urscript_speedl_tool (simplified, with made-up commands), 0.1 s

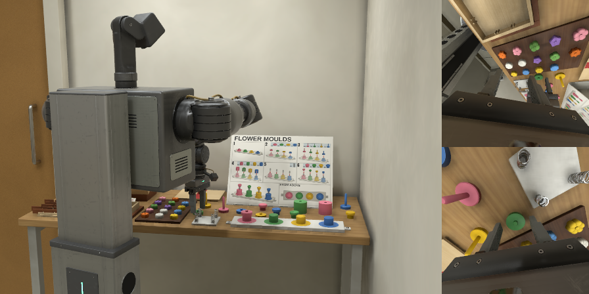R -91 550 1826, 0 100 0, -48 0 -88, 58. L -291 430 1831, 32 90 -30, 68 0 73, 54. Base. Camera 574, 0 17 99, 100 1 0

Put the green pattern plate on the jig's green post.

right: speedl(in_tool([0.001, 0.006, 0.018, 0.00, 0.00, 0.00]), a=5)
right: rq_move(175)
left: speedl(in_tool([0.000, 0.000, 0.000, 0.00, 0.00, 0.00]), a=5)
left: rq_move(129)
set_base([0.000, 0.000, 0.00])
